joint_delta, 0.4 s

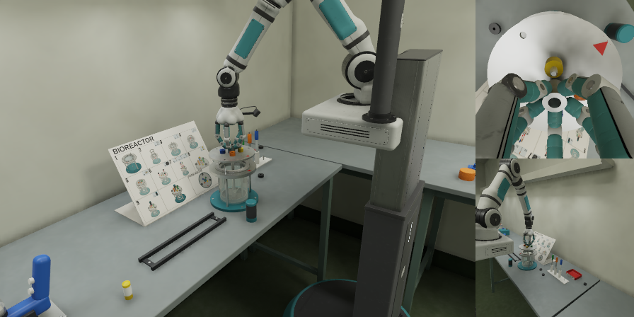R joints -29 26 121 1 33 -50, 450 219 236, 0 1 -100, 21 98 1, 21, tips 0 -19 146, 18 -6 146, 11 15 146, -11 15 147, -18 -5 147. Torso joints 859. Base. Camera -311 1147 673, 57 -73 -38, -79 -61 -4

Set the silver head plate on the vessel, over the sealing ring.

R505513503500486498485t500515491i481508487m488482487r512481486l523505486 B500500500
